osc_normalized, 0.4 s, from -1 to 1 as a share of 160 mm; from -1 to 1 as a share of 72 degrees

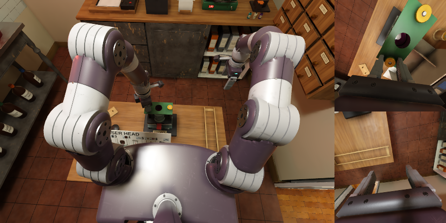R 523 -283 312, 0 0 -100, 100 0 0, 83. L 375 128 259, 0 -1 -100, -93 -36 0, 37. Base. Head 3 63. Camera 6 2 934, 45 2 -89, 5 -100 0

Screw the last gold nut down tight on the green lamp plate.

[0.000, 0.000, 0.000, 0.000, 0.000, 0.000, -0.77, 0.002, 0.004, 0.002, -0.001, 0.003, 0.571, 0.22, 0.000, 0.000, 0.000, 0.000, 0.000]
